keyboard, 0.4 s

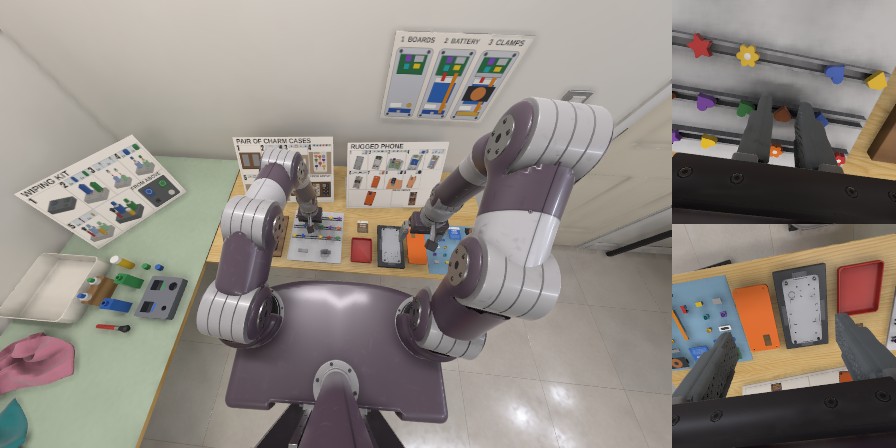R 264 659 312, 0 100 0, -100 0 6, 94. L -103 869 471, 0 100 1, -100 0 8, 24. Base. Camera 1709, 0 88 48, 100 0 0

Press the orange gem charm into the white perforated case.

L> a1 f8 q1 j1
